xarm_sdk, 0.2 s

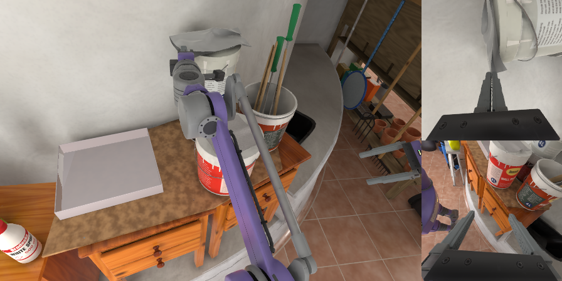R 350 -262 1190, 26 70 -66, 96 -23 14, 80. L 657 263 1404, 99 0 -13, -13 0 -99, 2. Camera -32 292 1757, 67 -13 -73, -13 -99 6
right.set_servo_cartesian([350.1, -262.3, 1189.9, 168.3, -47.4, 85.4])
right.set_gripper_position(850)
left.set_servo_cartesian([657.4, 263.2, 1404.0, -97.2, -0.1, -90.0])
left.set_gripper_position(17)

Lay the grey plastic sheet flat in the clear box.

right.set_servo_cartesian([352.4, -262.0, 1205.9, 168.3, -47.4, 85.4])
left.set_servo_cartesian([660.6, 263.2, 1419.1, -97.6, -0.1, -90.0])
left.set_gripper_position(0)
